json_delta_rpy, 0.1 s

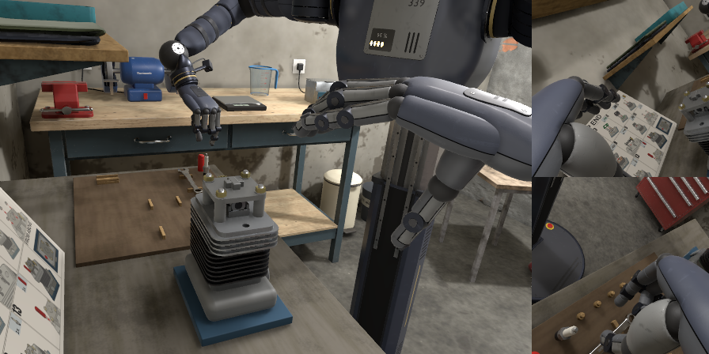R 218 -419 988, 0 0 -100, -5 100 0, 18, tips 15 23 125, 15 68 126, 6 43 74, -10 40 66, -21 39 60. L 594 196 1166, 3 -65 -76, -4 76 -65, 96, tips 15 12 123, 21 -106 124, 4 -107 125, -13 -107 121, -28 -103 103. Base. Camera 895 335 1286, -72 -58 -36, -65 76 7

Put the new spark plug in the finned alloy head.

{"right": {"position": {"x": -8.4, "y": -9.2, "z": -8.4}, "rotation": {"roll": 0.1, "pitch": 0.2, "yaw": 1.3}, "grip": 0.12, "thumb": {"thumb_x": 0.5, "thumb_y": 1.9, "thumb_z": -0.5}, "index": {"index_x": 0.5, "index_y": -2.8, "index_z": -0.5}}}
